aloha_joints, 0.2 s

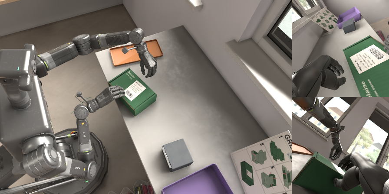R joints 27 5 -60 127 -54 -68 49, 465 46 837, 80 12 -59, 58 8 81, 37, tips 15 21 125, 21 72 125, 3 73 125, -12 73 122, -27 75 110. L joints 93 22 -60 58 95 -80 -33, 645 90 856, -12 -5 -99, -38 92 0, 10, tips 15 -34 125, 21 -59 125, 4 -59 125, -12 -59 121, -28 -62 109. Torso joints 148. Base. Camera 350 -543 1817, 21 45 -87, 91 -41 1
[1.617, 0.391, -1.047, 1.020, 1.650, -1.400, -0.574, 0.10, 0.015, -0.034, 0.125, 0.021, -0.059, 0.125, 0.004, -0.059, 0.125, -0.012, -0.059, 0.121, -0.028, -0.062, 0.109, 0.464, 0.090, -1.049, 2.214, -0.949, -1.188, 0.856, 0.38, 0.015, 0.021, 0.125, 0.021, 0.072, 0.125, 0.003, 0.073, 0.125, -0.012, 0.073, 0.122, -0.027, 0.075, 0.110, 0.148, 0.000, 0.000, 0.000]

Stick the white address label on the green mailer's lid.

[1.635, 0.387, -1.040, 1.012, 1.653, -1.420, -0.567, 0.10, 0.015, -0.034, 0.125, 0.021, -0.059, 0.125, 0.004, -0.059, 0.125, -0.012, -0.059, 0.121, -0.028, -0.062, 0.109, 0.464, 0.090, -1.049, 2.214, -0.948, -1.188, 0.856, 0.38, 0.015, 0.021, 0.125, 0.021, 0.073, 0.125, 0.003, 0.073, 0.125, -0.012, 0.073, 0.122, -0.028, 0.074, 0.110, 0.148, 0.000, 0.000, 0.000]
